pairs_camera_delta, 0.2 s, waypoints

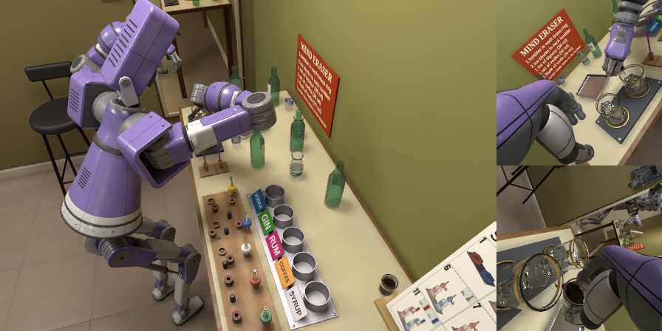R -150 -217 1418, 45 41 79, -56 -56 61, 33, tips 15 21 124, 21 71 126, 4 69 126, -13 61 122. L -349 -427 1467, 4 72 69, -99 -6 13, 40, tips 15 -19 125, 24 -74 125, 6 -75 125, -10 -40 66. Base. Camera 956, -4 -72 -69

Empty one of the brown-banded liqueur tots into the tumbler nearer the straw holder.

R: position x=-1 y=+1 z=+0 rotation rx=+3.7 ry=+3.9 rz=-4.4 grip=-15 thumb thumb_x=+3 thumb_y=+33 thumb_z=-11 index index_x=-1 index_y=-22 index_z=-6 middle middle_x=+1 middle_y=-12 middle_z=-4 ring ring_x=+0 ring_y=+0 ring_z=+0 | L: position x=+0 y=+0 z=+0 grip=+1 thumb thumb_x=-1 thumb_y=+0 thumb_z=+0 index index_x=+0 index_y=+0 index_z=+0 middle middle_x=+0 middle_y=+0 middle_z=+0 ring ring_x=+0 ring_y=+0 ring_z=+0 | base forward=+0 left=+0 turn_left=+0.0
